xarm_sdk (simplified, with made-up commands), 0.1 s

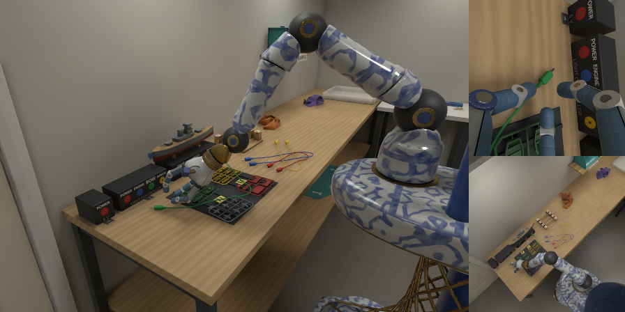R 618 311 56, 61 42 -68, 77 -53 36, 30, tips 0 -23 146, 19 11 147, -20 12 147. Base. Camera 51 842 514, 50 -76 -41, -84 -55 0
arm.set_servo_cartesian([617.8, 310.9, 56.1, 151.9, -39.9, 74.2])
arm.set_gripper_position(178)
arm.move_thumb(0.0, -22.9, 146.2)
arm.move_index(19.4, 11.1, 146.6)
arm.move_middle(-20.2, 11.7, 146.8)
base.move(0.0, 0.0, 0.0)

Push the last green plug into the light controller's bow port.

arm.set_servo_cartesian([619.9, 311.2, 53.2, 152.2, -40.0, 74.5])
arm.set_gripper_position(179)
arm.move_index(19.7, 11.2, 146.7)
arm.move_middle(-20.4, 11.6, 146.8)
base.move(0.2, 0.0, 0.0)
